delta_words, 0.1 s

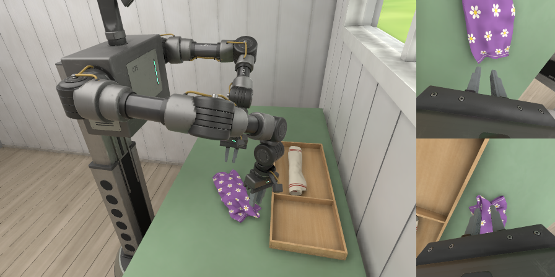R 118 669 643, -18 98 -3, -83 -17 -52, 22. L 48 669 898, -19 98 -4, -98 -18 8, 22. Base. Camera 746, -4 53 85, 100 7 0

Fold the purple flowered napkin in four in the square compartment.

R left 15 up 10 away 7 cw 15 tipright 4 open 5 L right 4 up 11 near 9 tipnear 1 cw 10 tipright 3 open 5 B500500500
